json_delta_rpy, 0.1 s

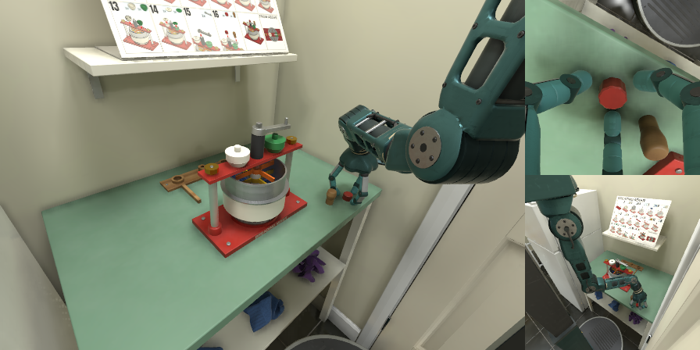R 331 -197 818, 0 0 -100, -12 99 0, 45, tips 0 -31 153, 27 15 152, -27 15 153. Base. Camera 1 360 1237, 68 -50 -53, -55 -83 6

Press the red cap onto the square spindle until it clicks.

{}
